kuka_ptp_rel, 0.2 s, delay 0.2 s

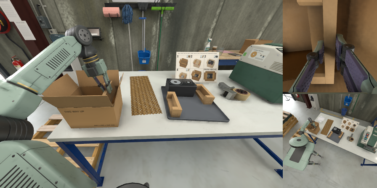R joints -60 110 65 85 59 110 -28, 696 75 189, -3 -21 -98, -17 -96 22, 19. Torso joints 610. Base. Head -12 35. Camera 242 -18 457, 80 -17 -57, -21 -98 0

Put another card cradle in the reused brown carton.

PTP_REL {A1 -0.68, A2 0.40, A3 1.64, A4 0.68, A5 -0.75, A6 -1.72, A7 0.67}
GRIP(9.5)
